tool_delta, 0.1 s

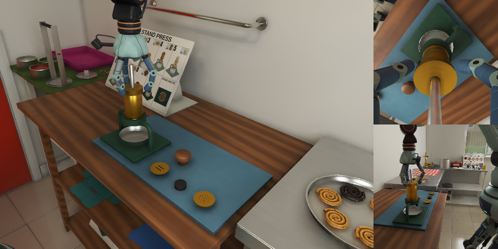R -144 307 743, -1 100 0, 51 1 86, 65, tips 0 -41 147, 35 20 146, -35 20 146. Base. Camera 1312, 2 50 87, 100 -4 0

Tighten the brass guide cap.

R500500500500500449501t500499500i500500500m500499500 B500500500
